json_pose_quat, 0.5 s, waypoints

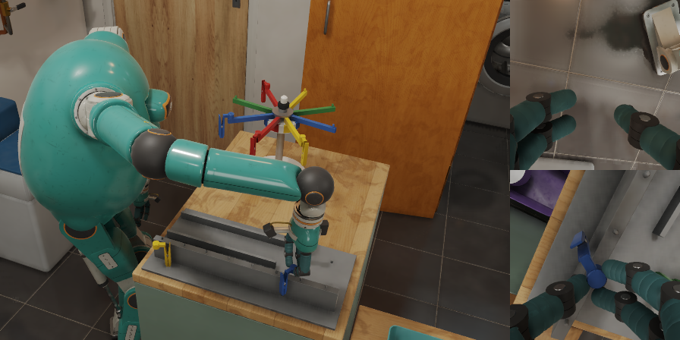R 414 -612 1010, -2 11 -99, 2 99 11, 4, tips 0 -12 145, 12 14 147, -12 4 145. L 67 331 372, -7 -6 -100, -36 -93 9, 30, tips 0 24 146, 12 -23 147, -12 -23 147. Base. Camera 132 -1375 1829, 19 79 -58, 98 -20 5
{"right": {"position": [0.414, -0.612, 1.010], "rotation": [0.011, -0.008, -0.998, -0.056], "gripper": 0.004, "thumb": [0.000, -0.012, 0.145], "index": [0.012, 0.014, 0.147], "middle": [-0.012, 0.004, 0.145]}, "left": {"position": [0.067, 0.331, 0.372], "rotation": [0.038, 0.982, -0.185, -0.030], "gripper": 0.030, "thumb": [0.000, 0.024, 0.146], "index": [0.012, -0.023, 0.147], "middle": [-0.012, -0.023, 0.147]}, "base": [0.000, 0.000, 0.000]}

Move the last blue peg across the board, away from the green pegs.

{"right": {"position": [0.414, -0.610, 1.006], "rotation": [0.021, -0.009, -0.999, -0.041], "gripper": 0.000, "thumb": [0.000, -0.008, 0.143], "index": [0.012, 0.005, 0.144]}, "left": {"position": [0.066, 0.331, 0.372], "rotation": [0.037, 0.981, -0.189, -0.030]}}
